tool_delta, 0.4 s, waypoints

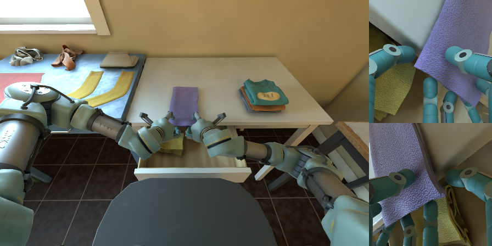R 45 495 420, -23 58 78, 17 82 -55, 39, tips 0 -28 147, 24 14 147, -24 14 147. L -56 493 420, 24 57 78, 16 -82 55, 39, tips 0 27 146, 24 -14 147, -24 -14 147. Base. Head 0 49. Camera 1296, 0 75 66, 100 0 0

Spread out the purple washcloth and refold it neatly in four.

R498495499500500500466t500516495i482489492m517489492 L499505499500501500478t500492498i489507496m510506496 B500500500 E499500
